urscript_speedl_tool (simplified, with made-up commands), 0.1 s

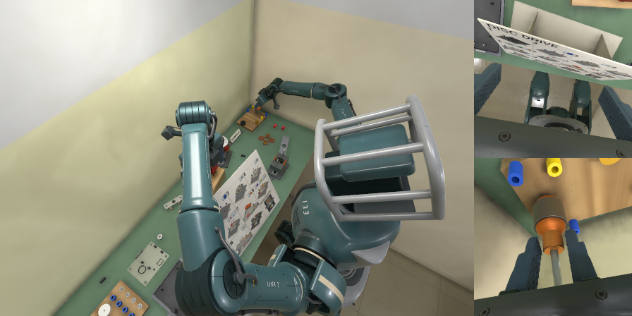R 113 870 1040, -36 86 35, -70 0 -72, 29. L -92 526 345, 0 100 0, 55 0 84, 110. Base. Camera 958, -1 80 60, 100 1 0

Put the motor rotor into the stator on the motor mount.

right: speedl(in_tool([0.000, 0.000, 0.000, 0.00, 0.00, 0.00]), a=5)
right: rq_move(255)
left: speedl(in_tool([0.000, 0.000, 0.000, 0.00, 0.00, 0.00]), a=5)
left: rq_move(0)
set_base([0.000, 0.000, 0.00])
